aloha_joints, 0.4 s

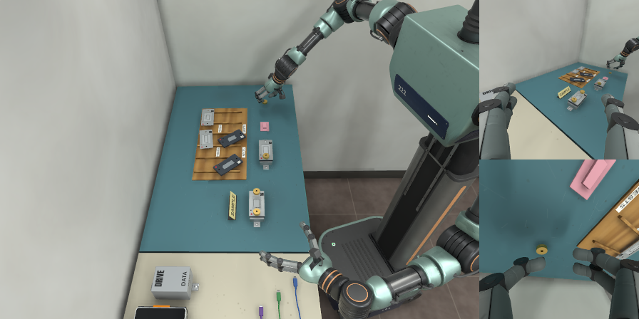R joints -40 76 98 36 -45 18, 351 -622 76, 26 -36 -90, 95 28 16, 36, tips 0 -27 129, 12 26 130, -12 26 131. L joints 13 20 79 97 -72 7, 572 160 226, 37 -91 -19, -93 -38 0, 126, tips 0 75 145, 12 -74 147, -12 -74 147. Torso joints 818. Base. Camera 789 576 1095, -16 -64 -75, -96 29 -4
[0.233, 0.344, 1.381, 1.695, -1.265, 0.115, 1.00, 0.000, 0.075, 0.145, 0.012, -0.074, 0.147, -0.012, -0.074, 0.147, -0.695, 1.325, 1.707, 0.625, -0.790, 0.311, 0.28, 0.000, -0.027, 0.129, 0.012, 0.026, 0.130, -0.012, 0.026, 0.131, 0.818, 0.000, 0.000, 0.000]

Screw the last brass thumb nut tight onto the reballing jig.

[0.238, 0.345, 1.372, 1.696, -1.267, 0.111, 1.00, 0.000, 0.075, 0.145, 0.012, -0.074, 0.147, -0.012, -0.074, 0.147, -0.688, 1.320, 1.710, 0.623, -0.799, 0.307, 0.28, 0.000, -0.027, 0.129, 0.012, 0.026, 0.130, -0.012, 0.026, 0.131, 0.818, -0.002, -0.005, -0.059]
